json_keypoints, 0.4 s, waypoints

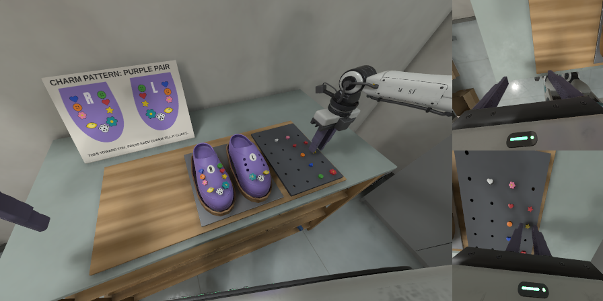R 521 -396 868, 0 0 -100, 22 -98 0, 25. L 271 369 1022, 0 0 -100, 22 -98 0, 110. Base. Head -7 49. Camera 147 -9 1333, 65 -8 -76, -12 -99 0
{"right": {"points": [521.0, -395.5, 987.8, 515.7, -373.7, 867.7, 525.5, -418.0, 867.9]}, "left": {"points": [271.0, 368.5, 1142.0, 285.5, 305.3, 1022.0, 256.7, 431.8, 1022.1]}, "base": [0.0, 0.0, 0.000], "head": [-0.122, 0.859]}

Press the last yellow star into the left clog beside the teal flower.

{"right": {"points": [521.2, -395.8, 974.0, 515.9, -374.1, 854.0, 525.8, -418.3, 854.1]}, "left": {"points": [270.9, 368.4, 1142.0, 285.3, 305.2, 1022.0, 256.5, 431.7, 1022.0]}, "base": [0.0, -0.1, 0.000], "head": [-0.123, 0.859]}
